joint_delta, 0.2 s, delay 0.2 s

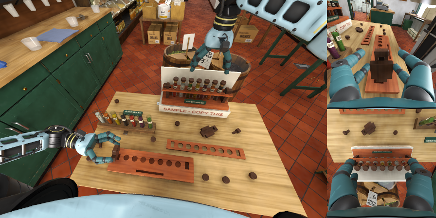R joints 116 19 -104 62 -66 98 132, 557 -118 326, 0 0 -100, 0 100 0, 112, tips 19 -66 131, 19 66 131, -19 66 131, -19 -66 131. L joints 78 100 -122 116 -20 64 149, 258 234 109, -3 -96 -27, -99 0 11, 69, tips 19 43 131, 19 -43 131, -19 -33 132, -19 34 132. Torso joints 696. Base. Head 7 52. Camera 127 11 588, 60 7 -79, 12 -99 0

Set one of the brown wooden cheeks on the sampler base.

L495476489481515493480501t500500500i500500500m500512498r500488498 B500500500
